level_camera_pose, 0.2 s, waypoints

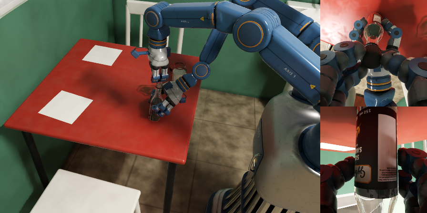R 18 747 848, -77 57 -27, 33 0 -94, 33, tips 0 -27 115, 15 32 117, -16 26 116. L 16 603 848, 1 100 -3, -28 3 96, 16, tips 0 20 114, 15 -19 117, -15 -19 116. Camera 1558, 3 67 75, 100 -5 0
R504687462423557473533500406033t500500500i500500500m500500500 L504651462501600497472503596016t500500500i500500500m500500500

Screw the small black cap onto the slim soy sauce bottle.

R504687462424559472533499406019t500518491i497479491m502485493 L504651462501600497472503596000t500494497i494505497m505506497
